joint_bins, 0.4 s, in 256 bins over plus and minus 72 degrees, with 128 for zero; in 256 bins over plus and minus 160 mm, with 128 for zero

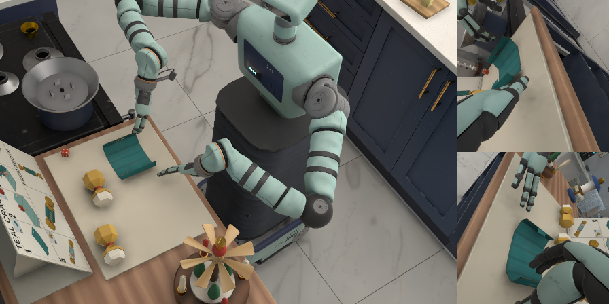R joints 79 62 -59 123 91 -86 48, 480 -117 84, 13 -24 -96, 61 78 -11, 63, tips 13 2 106, 18 77 106, 4 79 105. L joints 59 58 -46 121 88 -85 23, 475 135 29, 19 22 -96, -41 90 13, 25, tips 47 -87 62, 22 -121 81, 4 -129 85. Torso joints 210. Base. Camera 1045 838 1433, -43 -42 -80, -79 60 11

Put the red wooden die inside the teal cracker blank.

135 120 121 104 122 117 171 151 128 132 128 128 124 128 128 123 128 128 128 128 128 128 128 128 80 128 128 128 128 128 128 128 128 128 128 128 128 128
